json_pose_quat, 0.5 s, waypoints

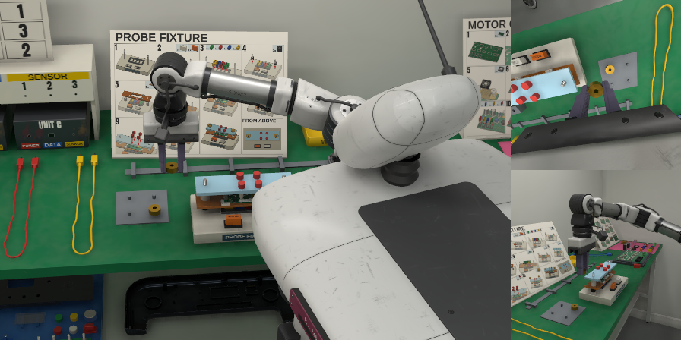R 752 164 142, 0 1 -100, 26 96 1, 25. Camera -642 568 1205, 74 -32 -60, -37 -93 3
{"arm": {"position": [0.752, 0.164, 0.142], "rotation": [0.002, 0.134, 0.991, 0.003], "gripper": 0.025}}

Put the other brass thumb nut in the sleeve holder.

{"arm": {"position": [0.772, 0.215, 0.134], "rotation": [0.000, 0.427, 0.904, 0.001], "gripper": 0.022}}
